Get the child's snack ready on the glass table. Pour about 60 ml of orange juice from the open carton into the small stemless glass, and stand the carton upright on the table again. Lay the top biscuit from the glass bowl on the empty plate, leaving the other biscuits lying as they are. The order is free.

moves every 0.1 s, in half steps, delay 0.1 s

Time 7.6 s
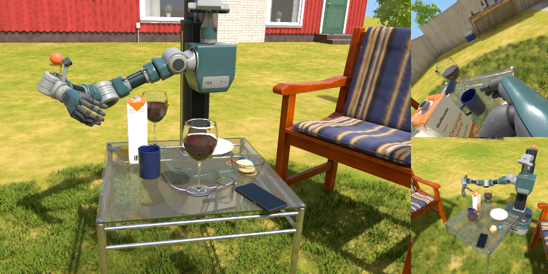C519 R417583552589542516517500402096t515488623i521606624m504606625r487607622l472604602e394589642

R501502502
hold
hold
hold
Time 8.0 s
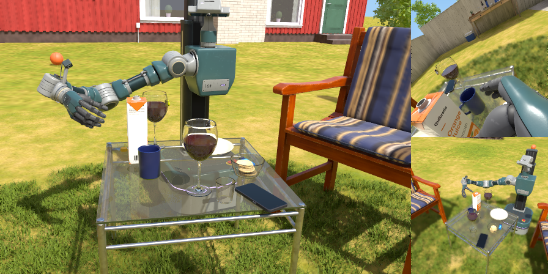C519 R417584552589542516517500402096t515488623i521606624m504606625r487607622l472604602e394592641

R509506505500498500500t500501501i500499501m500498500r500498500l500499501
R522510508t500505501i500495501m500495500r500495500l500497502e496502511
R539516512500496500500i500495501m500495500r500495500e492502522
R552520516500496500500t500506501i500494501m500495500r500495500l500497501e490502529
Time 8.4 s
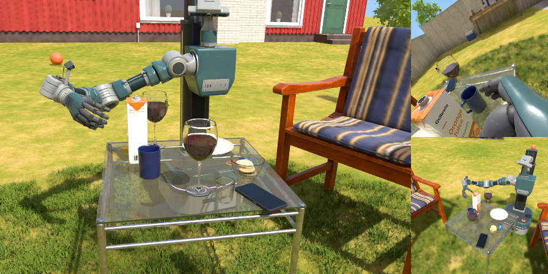C519 R419586553589542517518500402096t515491624i521602625m504603625r488603622l472602603e394592642

R565528519500496500500t500503501i500499500m500499500r500496500l500496502e491506530
R573534520500496500500t500511502i500495501m500498500e496510532
R575534518t500501500i500499500m500498500l500503498e494506531
R569532518t500507501i500496501l501500500e496506527
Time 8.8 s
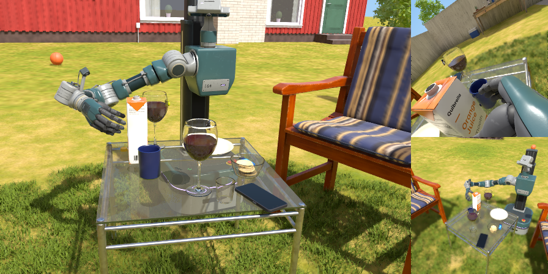C519 R433592557588542520522501402085t515499625i521597626m504600625r488599622l472599605e392593649

R557526515t500515501i500492501m500495500l500499501
R543520511t500497499i500501499m500499500l500502499
R533514509t500501500i500499500m500498500l500499500
R526512507t500489498i500506499m500501500l500499501
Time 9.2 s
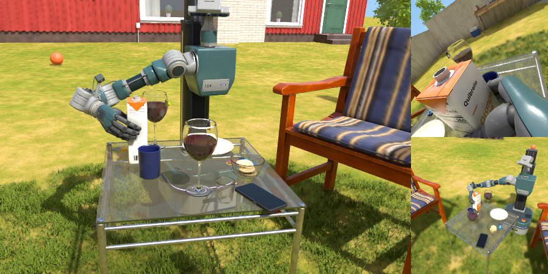C519 R443597559589542520522500402076t515504626i521594626m504596625r488598622l472599605e392595653

R515506506t500494499m500501500
hold
R501498502
hold
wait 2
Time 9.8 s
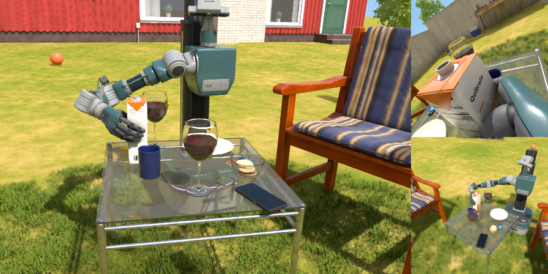C519 R446598560589542520522500402086t515496625i521598626m504597625r488598622l472598606e392596654

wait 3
Rt500505500i500496500m500495500r500495500l500499501
hold
Ri500496500m500495500r500495500l500497501
Rt500504500i500496500m500495500r500495500l500495502
Rt500504500i500496500m500495500r500495500l500495502
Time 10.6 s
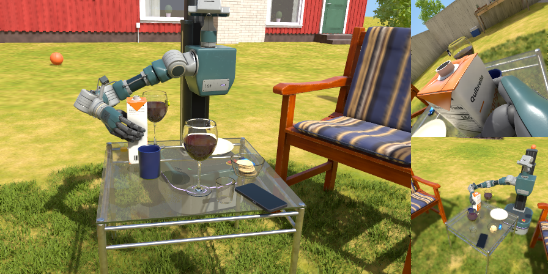C519 R446598560589542520522500402077t515501625i521594626m504593625r488594622l472595607e392596654

Rt500504500i500496500m500495500r500495500l500494501
Rt500504500i500496500m500495500r500495500
Rt500504500i500496500m500499500r500495500l500496500
Rt500504500i500496500m500501500r500499500l500502500
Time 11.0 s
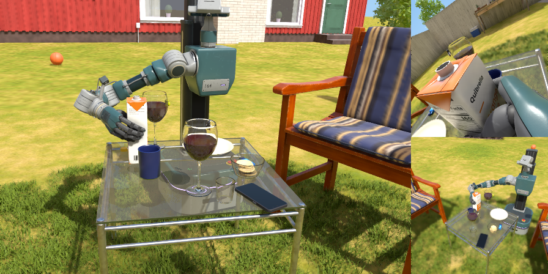C519 R446598560589542520522500402067t515506625i521588626m504587625r488587622l473587609e392596654

Rt500499500i500496500r500501500
Rt500505500i500498500m500497500r500499500l500499500
Rt500515499i500493500m500495499r500498500l500499500
Rt501525497i500488499m500492499r500496500
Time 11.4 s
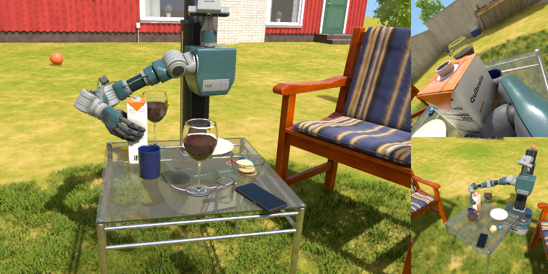C519 R446598560589542520522500402065t515507625i521587626m504587625r488587622l473587609e392596654

Rt501526497i500486499r500496500l500499500
R501494502t501527496i500485499m500490499r500495500
R501484502
R501472502l500499500
